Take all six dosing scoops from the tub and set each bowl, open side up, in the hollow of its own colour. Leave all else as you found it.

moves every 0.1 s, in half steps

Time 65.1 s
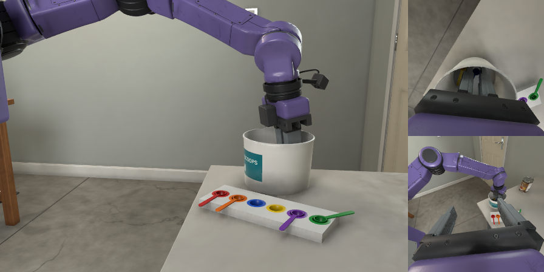C514 R468483380547538580587498451094e406469261 L541557425517598505527500404017e464473461

L473392462495470505500e481440481
L453404429491444510500
L436424401490424512500
L423464381490406514500
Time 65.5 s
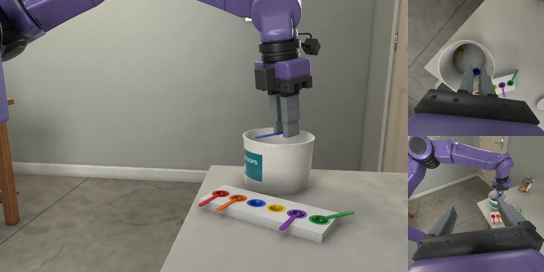C514 R468483380547538580587498451094e406469261 L535541416512599504551498414017e461463457

L418502374493400515500
L424540385494408515500
L437560403496424513500
L459562436497450509500
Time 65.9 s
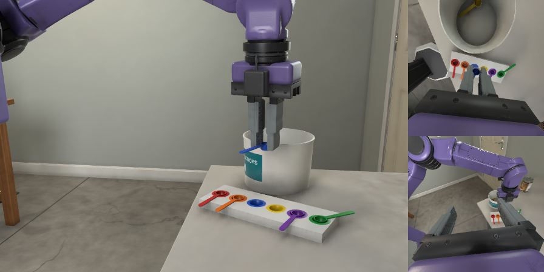C514 R468483380547538580587498450094e406469261 L523544396502600504587500451017e461463447

L476552466499472504500
L492532487
hold
hold
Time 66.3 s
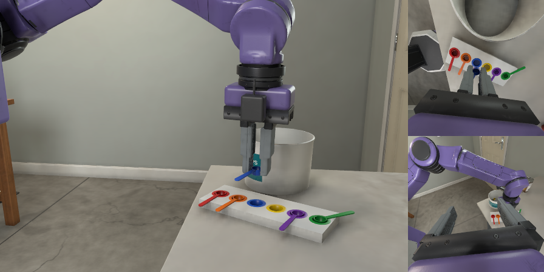C514 R468483380547538580587498451094e406469261 L520550392499600503593502462017e463466444

hold
hold
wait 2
L500524498
L499546496
